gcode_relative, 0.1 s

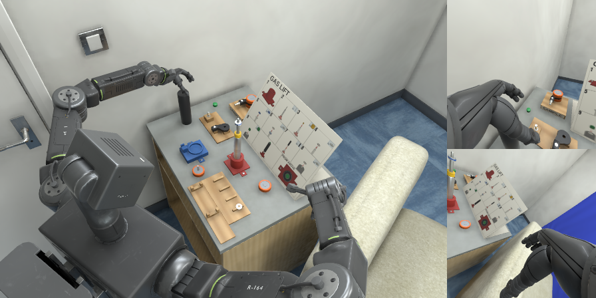R 466 -325 1047, 0 0 -100, 100 0 0, 81, tips 13 -10 103, 18 89 104, 3 90 105, -11 90 102, -24 88 86. L 713 335 982, 30 -52 -80, -90 -44 -5, 66, tips 12 0 105, 20 -79 106, 5 -79 105, -8 -34 55, -18 -33 50. Base. Camera -88 -389 1865, 53 37 -77, 56 -83 -1

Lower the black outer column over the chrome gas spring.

T2 G91 G1 X2.9 Y10.8 Z-9.7 A-1.0 B0.1 C2.5 S66.6
